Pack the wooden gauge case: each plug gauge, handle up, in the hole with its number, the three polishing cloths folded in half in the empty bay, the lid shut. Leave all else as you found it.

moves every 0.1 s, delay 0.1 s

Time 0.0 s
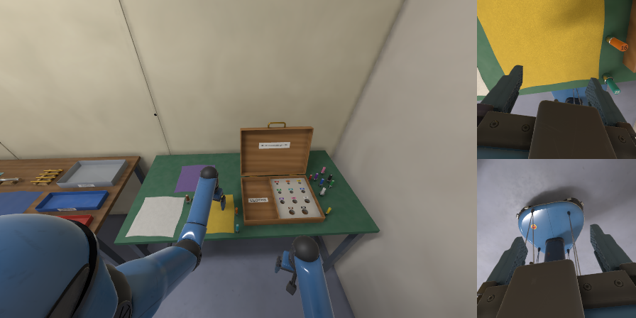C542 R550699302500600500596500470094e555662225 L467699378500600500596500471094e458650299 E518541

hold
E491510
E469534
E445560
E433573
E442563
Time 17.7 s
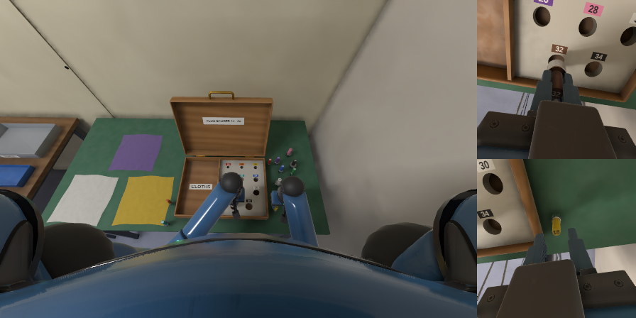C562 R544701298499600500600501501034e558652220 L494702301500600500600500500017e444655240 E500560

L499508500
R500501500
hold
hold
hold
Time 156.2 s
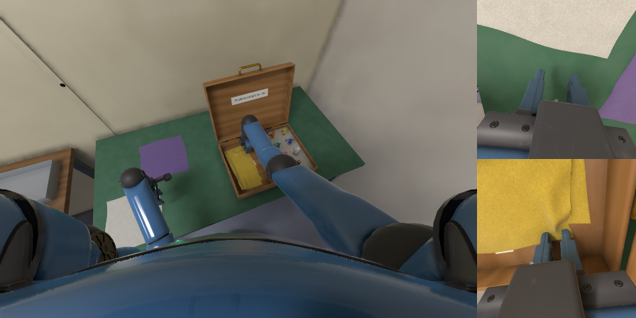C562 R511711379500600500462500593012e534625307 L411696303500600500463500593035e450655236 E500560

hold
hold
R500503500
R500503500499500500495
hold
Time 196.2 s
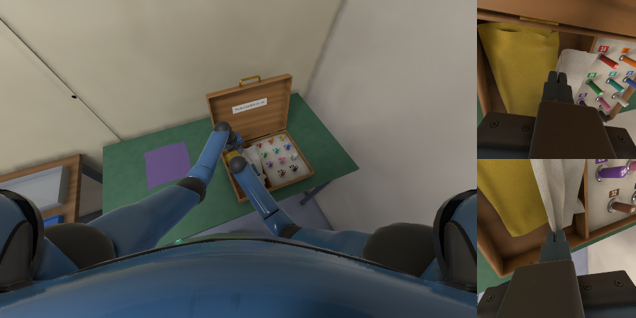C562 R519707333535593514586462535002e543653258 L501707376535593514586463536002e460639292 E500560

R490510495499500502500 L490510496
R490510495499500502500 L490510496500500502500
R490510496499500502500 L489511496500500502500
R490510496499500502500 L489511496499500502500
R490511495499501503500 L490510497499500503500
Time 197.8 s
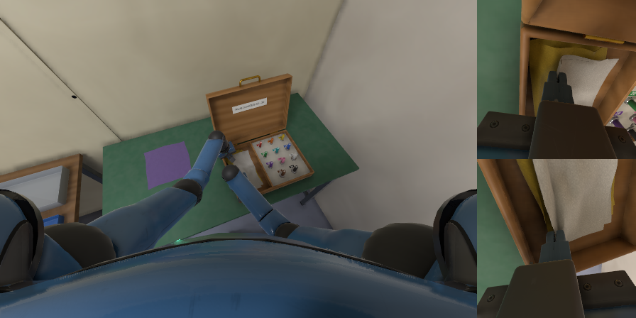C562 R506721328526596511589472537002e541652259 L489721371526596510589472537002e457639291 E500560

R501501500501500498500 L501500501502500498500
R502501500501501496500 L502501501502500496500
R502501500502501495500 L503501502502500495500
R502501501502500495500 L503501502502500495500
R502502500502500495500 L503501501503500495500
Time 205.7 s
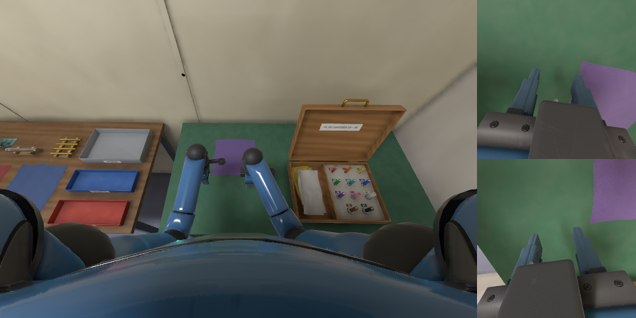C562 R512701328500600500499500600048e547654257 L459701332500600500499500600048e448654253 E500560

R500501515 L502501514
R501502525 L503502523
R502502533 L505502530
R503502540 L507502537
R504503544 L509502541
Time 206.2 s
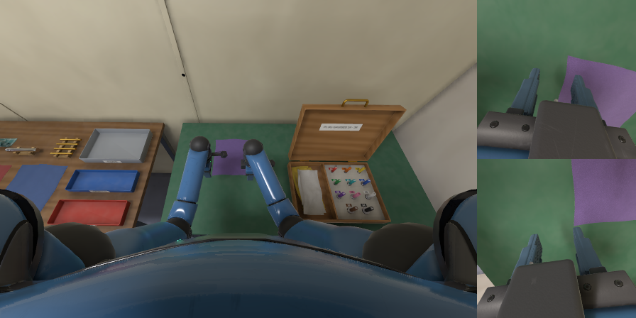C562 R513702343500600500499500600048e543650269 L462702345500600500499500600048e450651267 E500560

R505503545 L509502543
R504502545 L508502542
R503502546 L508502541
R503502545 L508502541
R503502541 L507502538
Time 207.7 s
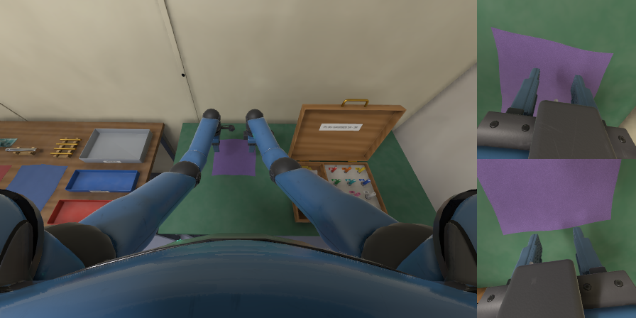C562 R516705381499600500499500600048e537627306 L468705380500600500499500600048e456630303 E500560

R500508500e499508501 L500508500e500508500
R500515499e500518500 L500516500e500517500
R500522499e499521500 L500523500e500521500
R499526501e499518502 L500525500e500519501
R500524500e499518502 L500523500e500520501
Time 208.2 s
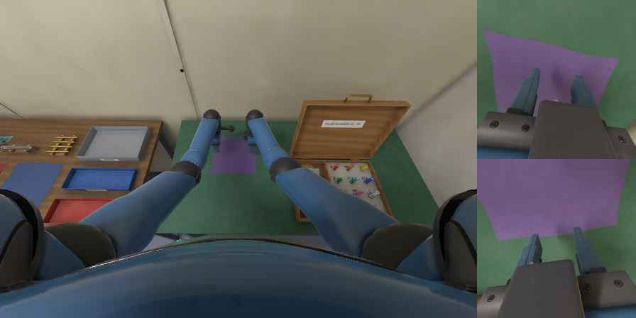C562 R516706381500600500499500600048e537627306 L468706381500600500499500600048e456630303 E500560

R500519500e500520500 L500519500e500520500
R500517500e500521499 L500517500e500521500
R500513499e500523498 L500513499e499522498
Re500514498 L500506499e499514498
hold
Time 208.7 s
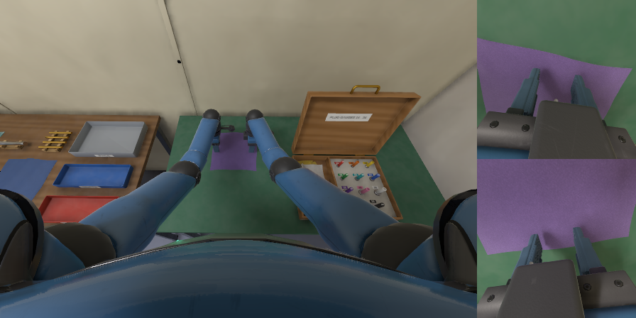C562 R516704381500600500499500600048e537627305 L468704380500600500499500600048e456630303 E500560

hold
hold
hold
R500502500 L500502500
R500504500 L500504500
R500506500 L500506500
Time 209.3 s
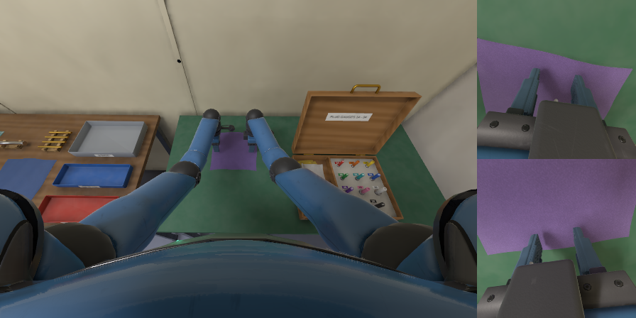C562 R516705381499600500499500600048e537627306 L468705380500600500499500600048e456630303 E500560

R500507500 L501507500
R500507500500501499500 L501507499
R501507499 L500507500
R500506499 L500506500500500499500
R500504500 L500504500
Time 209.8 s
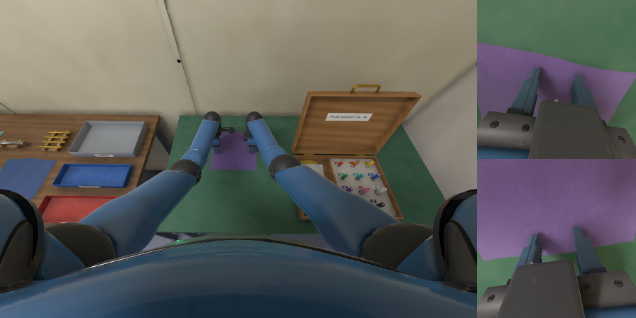C562 R516709381500600500500500600048e536625308 L469709380500600500499500600048e456629305 E500560

R500501500
hold
hold
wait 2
R499500500
L500499499
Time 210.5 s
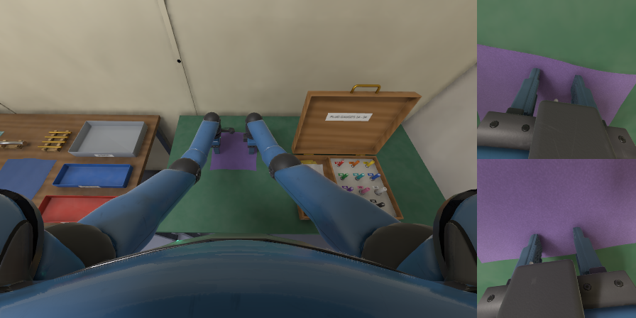C562 R516710381500600500500500600048e536625308 L469710381500600500499500600048e456629305 E500560

hold
hold
L500500500
hold
R500501499 L500501500
R500502499
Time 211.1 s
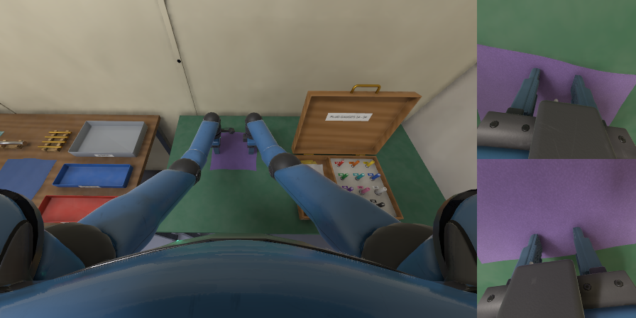C562 R516710381500600500500500600048e536625308 L469710380500600500499500600048e456629305 E500560

L500501500
R500502500 L500501500
L500502500
R500503499
hold
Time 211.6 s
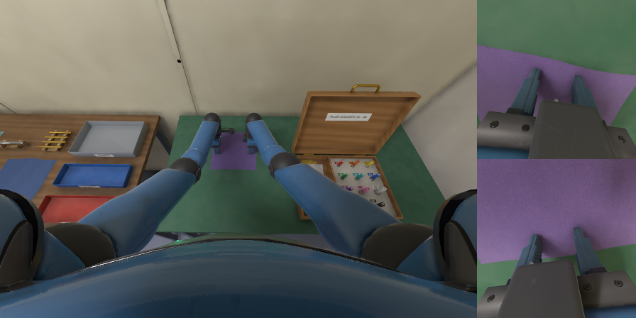C561 R516710381500600500500500600048e536624309 L469710381500600500499500600048e456628306 E500560

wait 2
R500503499500500500490 L500503500500500500490
R500504499500500500490 L500503500500500500490
R500504500499500500490 L500502500500500500490
hold
R500504499500500500500 L500503500500500500504
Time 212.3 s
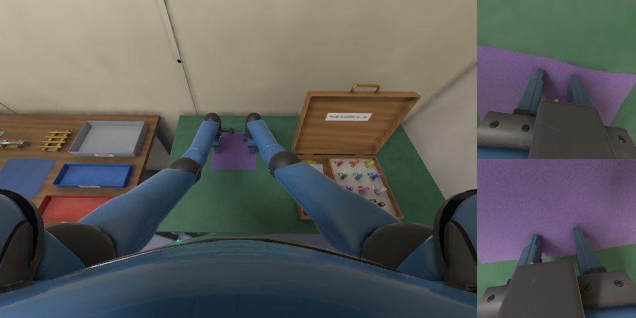C561 R516710382500600500500500600039e535623310 L469710381500600500499500600038e456628306 E500560

hold
R500503498500500500497 L500503500500500500497
R500504499
hold
hold
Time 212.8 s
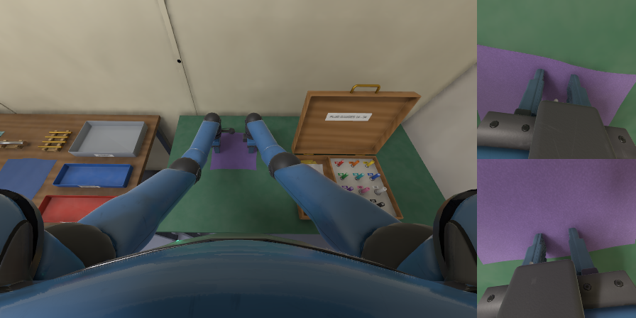C561 R516710382500600501500499600036e536624309 L469710381500600500499500600036e456628306 E500560

R500503499499500500493 L500502500500500500493
hold
L500503501
hold
R500504499500500500495 L500503501500500499495
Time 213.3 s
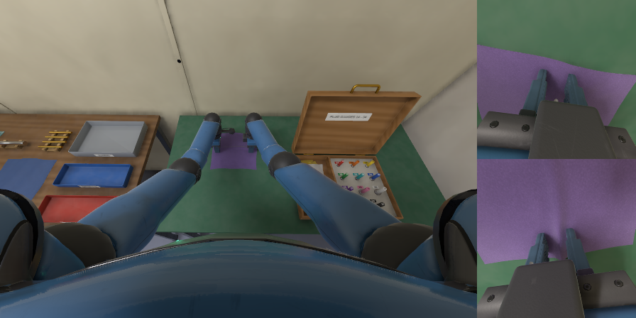C561 R516710382500600500500500600029e536624309 L469710381500600500499500600029e457628306 E500560

L500502501
hold
L500503500
R501504500500500500493 L500503500500500500493
hold
hold
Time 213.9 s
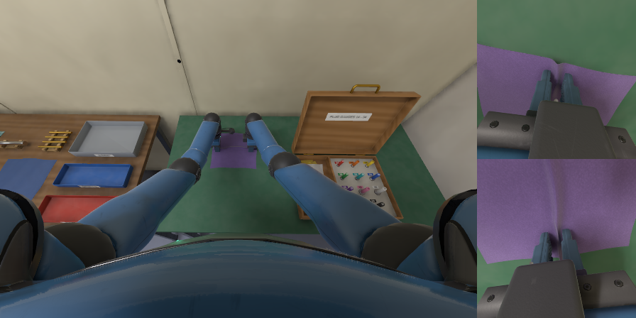C561 R516710382500600501500499600018e536624309 L469710381500600500499500600018e456628306 E500560

hold
R501504500499500500494 L499503500500500500495
hold
hold
R501503499
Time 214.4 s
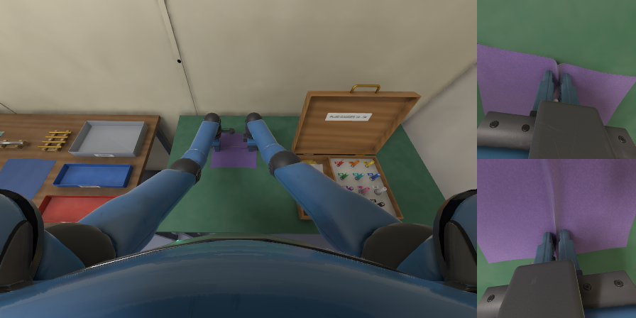C561 R516710382500600500500500600012e536623310 L469710381500600500499500600013e456629305 E500560

R501503499500500500496 L500503501500500500495
hold
R500504499 L500502500500501500503
hold
R500504499500500500497 L500503500500500500497
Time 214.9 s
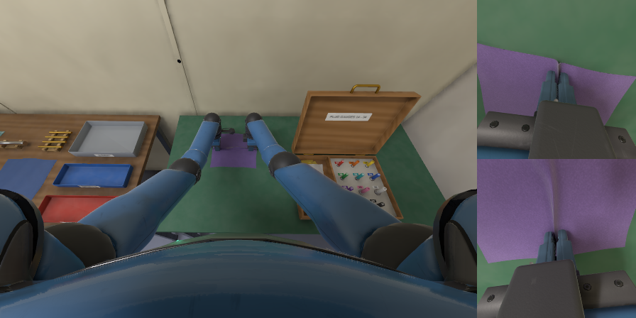C561 R516710382500600500500500600007e536624309 L469710381500600500500500600007e456629305 E500560

hold
R501504498499500500505 L500503500499500500495
hold
L499503500500500500505
hold
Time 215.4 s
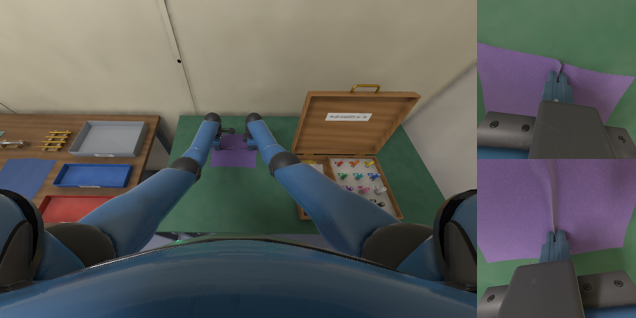C561 R516710382500600500500500600003e536624309 L469710381500600500499500600004e457628306 E500560

R501504498500500500495 L499503500500500500495
hold
hold
hold
hold
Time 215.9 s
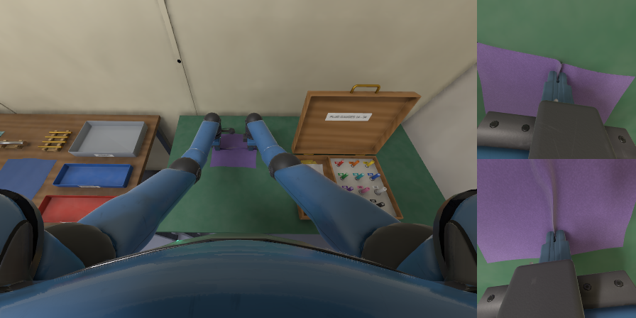C561 R516710382500600501500499600002e536625309 L469710381500600500499500600002e456628306 E500560

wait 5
R501502499 L500501500
R501495499e499490502 L500495500e500492500
R501486499e499480502 L499486500e500482500
R500477499e500477500 L500477499e499478500
R500473497e500480498 L500473498e499480498
R500472498e500481498 L500472499e499480498
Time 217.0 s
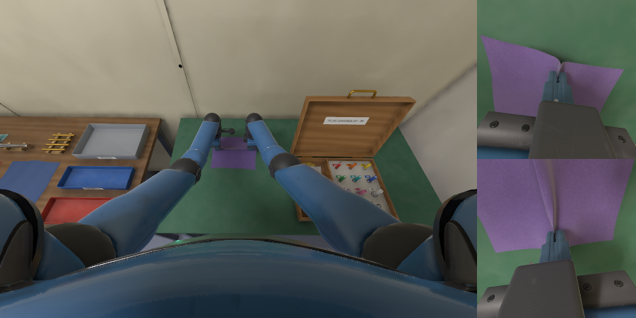C562 R516710381500600500500500600002e536626308 L469710380500600500499500600002e456630304 E500560

R500476499e500479500 L500476500e500479500
R500483500e499476503 L500482500e500477502
R500490500e499477505 L500490500e500480503
Re499490503 Le500491502
hold
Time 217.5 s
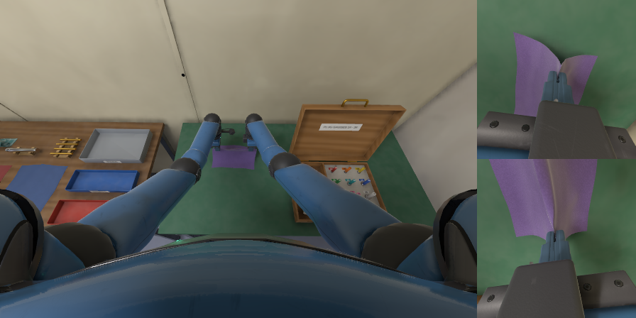C562 R516711381500600500500500600002e536624308 L469712380500600500499500600002e457628305 E500560

hold
hold
L500499500
R500498500 L500497500
R500494500499499500500 L500493500
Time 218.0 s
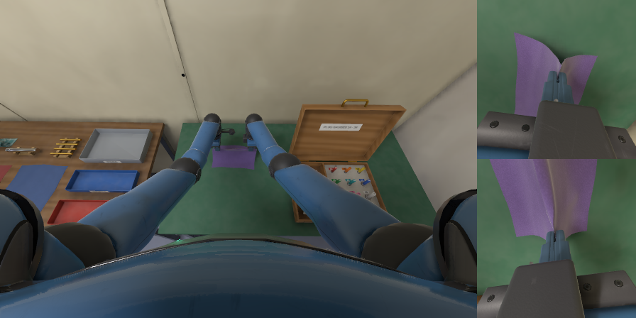C562 R516711381500600500500500600002e536625308 L469711380500600500499500600002e456628305 E500560

R500489500 L500489500
R500484500 L500484499
R500479499 L500479499
R500475499 L500476499
R500474499 L500474499
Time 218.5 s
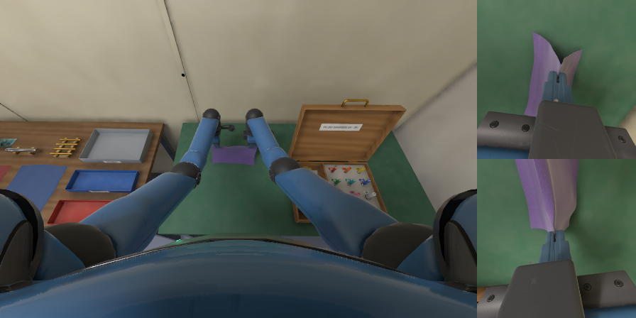C562 R516700381500600500499500600002e537628305 L469700380500600500499500600002e456631302 E500560

R500475499 L499474499
R498476498 L498476498
R495480494 L495481495
R492486489500501499500 L492486490
R488492484 L488491486500501500500
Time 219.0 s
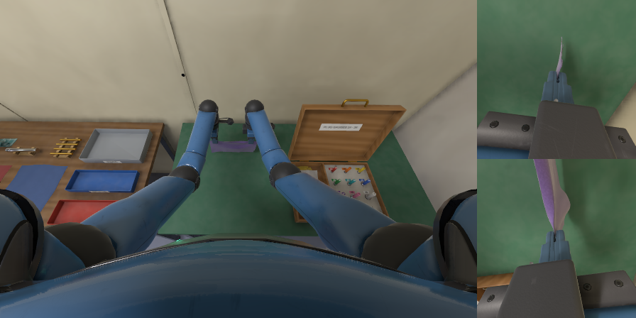C562 R514690378500600500499500600002e536631301 L467690378500600500499500600002e455634298 E500560

R485496481500501500500 L485496483
R484499479 L484499481499501500500
R483499479500501500500 L483500480
R483499479 L483500481500501500500
R484500479499501500500 L484499481
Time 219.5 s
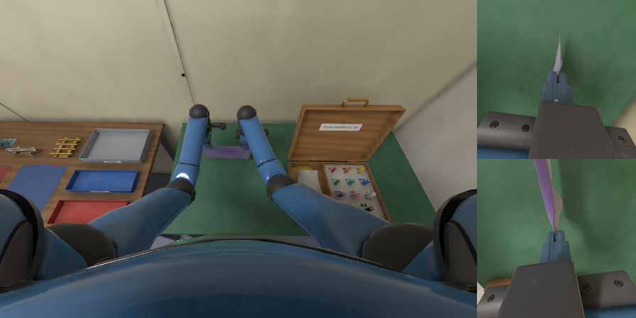C562 R504688366501600500501500600002e534637293 L457688367500600500502500600002e451642289 E500560

R484500479499502500500 L484499481500501500500
R483499479 L483500481
R483499478500501500500 L483500480499502500500
R484500479 L483500480
R484500479500501500500 L483499481500501501500
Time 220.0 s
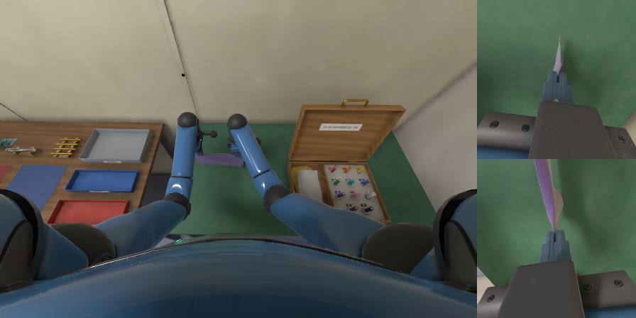C562 R495688354501600500504500600002e532642285 L448688356501600500504500600002e447647279 E500560

R483499479 L483499481500501501500
R484500479500501500500 L484500481
R484500479500502500500 L484500480500501500500
R483499479 L483499480
R483499479 L483499481500501500500
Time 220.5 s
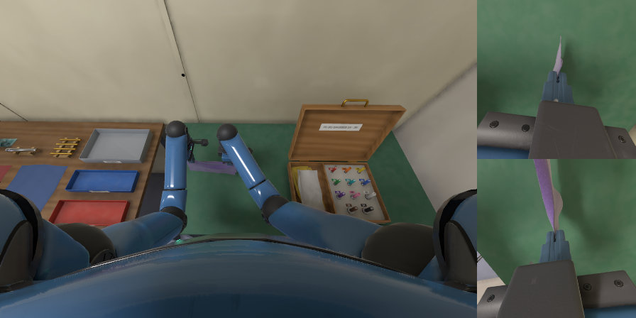C562 R486688342501600500506500600002e530644278 L439688345500600501506499600002e444651269 E500560

R484499479499501500500 L483500481499502500500
R484500479 L484500481
R483500479500501501500 L484499481500501501500
R484500480 L484500482
R486499482500501500500 L486500483500501500500
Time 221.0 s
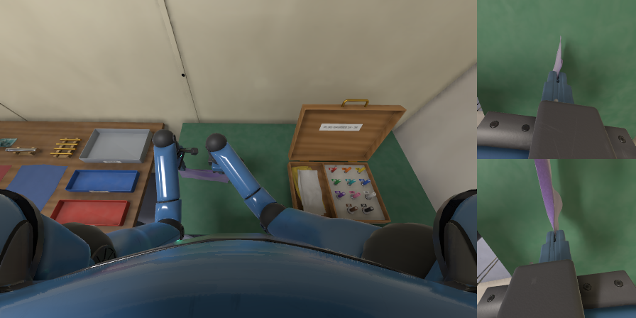C562 R477688331500600500508500600002e528646272 L430688335500600500508500600002e443653260 E500560

R489499485 L488499486
R492500489500501500500 L492499490
R495500493 L495500495
L498500498
hold
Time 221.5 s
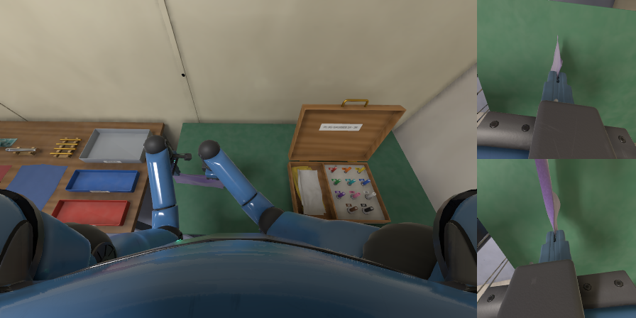C562 R474688327500600500509500600002e528647270 L427688331500600500508500600002e443654257 E500560

hold
L500500500500501500500
hold
hold
B500499499
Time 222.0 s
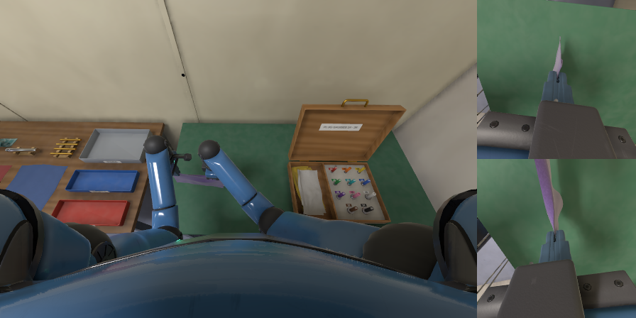C562 R474688327500600500509500600002e528647270 L427688331500600500509500600002e443654257 E500560

B498493490
B495483476
B492472461
B490463448
B488456439
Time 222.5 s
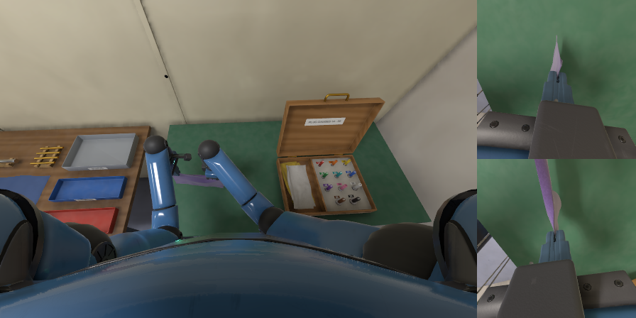C562 R475688327501600500509500600002e530647270 L428688331501600500509500600002e445654256 E500560

B487453436
L501499499500500501500 B486454436
B487459441
B489466450
L495500498 B493475462
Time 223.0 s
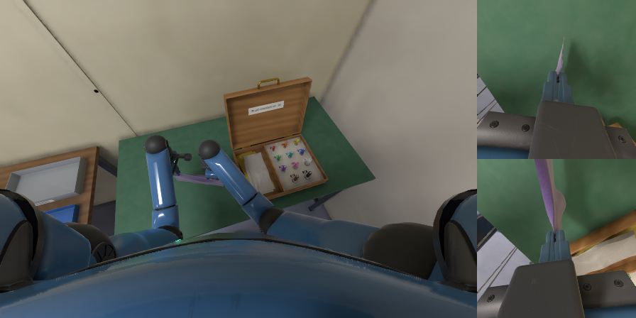C562 R473688327500600500509500600002e524647271 L426688331499600500509500600002e439654257 E500560

B496485478
hold
hold
hold
hold
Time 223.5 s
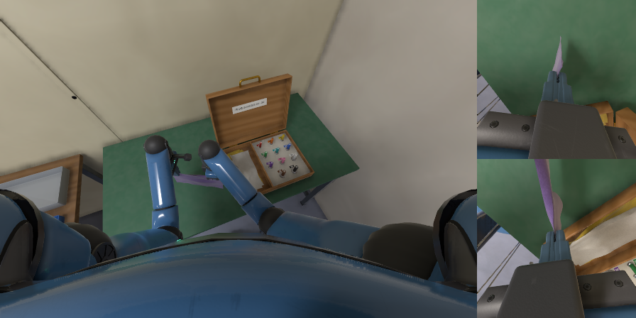C562 R474688327500600500509500600002e528647270 L427688331500600500509500600002e444654256 E500560

hold
hold
hold
R500500500
hold
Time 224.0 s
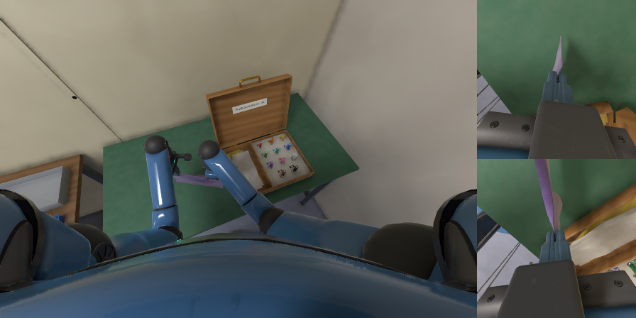C562 R473688327500600500509500600002e527647270 L426688331500600500509500600002e442654257 E500560

hold
hold
hold
hold
hold
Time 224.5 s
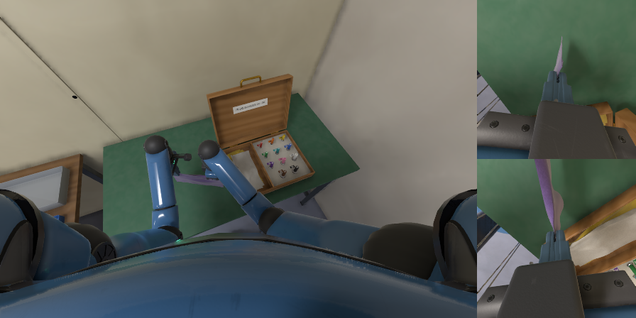C562 R474688327500600500509500600002e527647270 L427688331500600500509500600002e443654257 E500560

hold
hold
R503499500501502500500 L503499503501502500500
R507498500502504499500 L508499506502504500500
R512498499503507499500 L514498510503506500500
